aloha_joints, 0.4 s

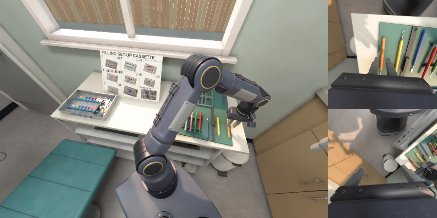R joints -16 13 11 77 -20 100 25, 413 -168 309, 0 0 -100, 0 100 0, 110. L joints -18 43 0 82 -21 63 66, 524 88 53, 0 0 -100, -61 79 0, 22. Torso joints 414. Base. Head 52 52. Camera 19 59 621, 38 49 -78, 78 -62 0
[-0.307, 0.751, -0.004, 1.434, -0.372, 1.097, 1.156, 0.20, -0.279, 0.220, 0.184, 1.339, -0.357, 1.738, 0.429, 1.00, 0.414, 0.000, 0.000, 0.000, 0.899, 0.901]

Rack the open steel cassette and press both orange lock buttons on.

[-0.293, 0.791, -0.016, 1.465, -0.381, 1.020, 1.162, 0.20, -0.279, 0.220, 0.184, 1.339, -0.357, 1.738, 0.429, 1.00, 0.414, 0.000, 0.000, 0.000, 0.899, 0.901]
